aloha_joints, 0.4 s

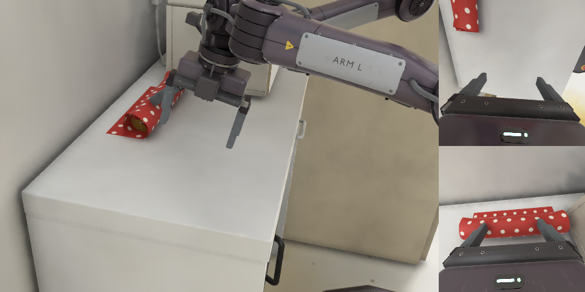R joints 12 8 -41 74 20 -35 23, 604 -58 60, 77 6 -64, 8 -100 0, 110. L joints -3 6 -10 103 -33 -86 -41, 454 151 97, 22 2 -98, -97 -8 -22, 110. Torso joints 839. Base. Camera 212 851 487, 24 -83 -50, -95 -31 6
[-0.057, 0.112, -0.182, 1.805, -0.573, -1.500, -0.714, 1.00, 0.210, 0.139, -0.714, 1.286, 0.344, -0.612, 0.395, 1.00, 0.839, 0.000, 0.000, 0.000]

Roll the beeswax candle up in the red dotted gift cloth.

[-0.052, 0.110, -0.181, 1.798, -0.573, -1.500, -0.716, 1.00, 0.326, 0.071, -0.676, 1.109, 0.278, -0.576, 0.415, 1.00, 0.839, 0.000, 0.000, 0.000]
